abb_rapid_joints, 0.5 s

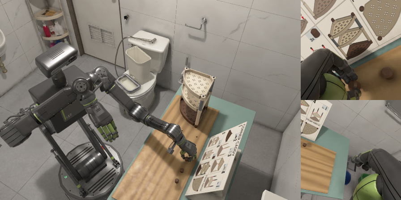R joints 133 20 -85 93 -84 97 -106, 427 -21 452, 0 0 -100, 100 0 0, 96, tips 15 -12 123, 21 106 124, 4 106 125, -13 107 122, -28 104 102. L joints 47 13 -7 66 0 -79 23, 661 311 45, -1 -1 -100, -92 -39 1, 16, tips 15 -28 124, 21 -58 126, 4 -59 126, -12 -55 122, -28 -57 109. Torso joints 390. Base. Camera 992 -341 1338, -46 48 -75, 72 70 0
T_ROB_R: MoveAbsJ [133.1,20.2,-84.7,93.2,-83.8,97.1,-106.4], vmax, fine, tool0;
T_ROB_R: g_MoveTo 96.0;
T_ROB_R: Set_thumb [14.9,-12.0,123.1];
T_ROB_R: Set_index [21.1,105.6,124.2];
T_ROB_R: Set_middle [3.9,106.3,125.3];
T_ROB_R: Set_ring [-12.6,106.7,121.6];
T_ROB_R: Set_little [-28.2,104.4,102.2];
T_ROB_L: MoveAbsJ [46.8,12.7,-7.3,66.3,0.5,-78.5,23.5], vmax, fine, tool0;
T_ROB_L: g_MoveTo 15.6;
T_ROB_L: Set_thumb [15.2,-27.9,124.3];
T_ROB_L: Set_index [21.2,-58.0,125.8];
T_ROB_L: Set_middle [3.5,-58.9,125.7];
T_ROB_L: Set_ring [-12.5,-54.8,122.0];
T_ROB_L: Set_little [-27.9,-57.3,108.9];
Set_torso [390.2];
Set_base [0.0,0.0,0.0];

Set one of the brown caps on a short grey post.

T_ROB_L: MoveAbsJ [49.0,12.8,-7.1,68.0,0.8,-82.3,22.7], vmax, fine, tool0;
T_ROB_L: g_MoveTo 0.6;
T_ROB_L: Set_thumb [15.6,-37.9,122.3];
T_ROB_L: Set_index [20.9,-51.8,123.9];
T_ROB_L: Set_middle [3.6,-57.9,125.3];
T_ROB_L: Set_ring [-12.4,-52.6,121.8];
T_ROB_L: Set_little [-27.7,-54.9,108.8];
